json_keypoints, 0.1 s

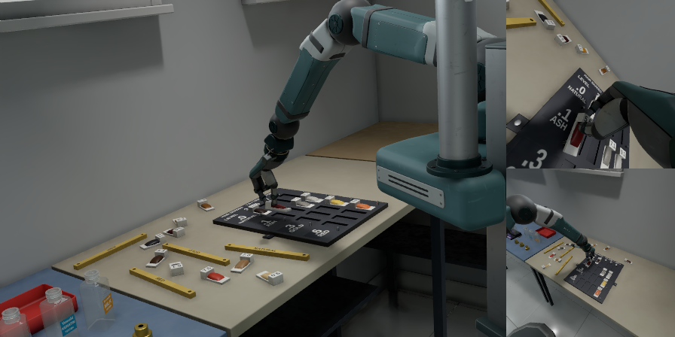R 713 188 67, -5 -15 -99, 90 43 -11, 7, tips 16 31 124, 16 61 125, 7 45 64. Base. Camera -740 707 582, 92 -30 -26, -34 -93 -11
{"arm": {"points": [719.0, 205.7, 185.5, 700.6, 181.8, 68.6, 724.5, 193.2, 65.6], "thumb": [15.6, 31.2, 124.4], "index": [15.6, 61.3, 125.0], "middle": [6.8, 44.5, 64.4]}, "base": [0.0, 0.0, 0.000]}

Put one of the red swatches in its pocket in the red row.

{"arm": {"points": [710.7, 186.7, 191.7, 693.4, 163.6, 74.8, 711.4, 171.9, 72.2], "thumb": [15.4, 37.3, 123.0], "index": [16.3, 56.6, 123.9], "middle": [6.7, 44.5, 64.3]}, "base": [0.1, 0.0, 0.000]}
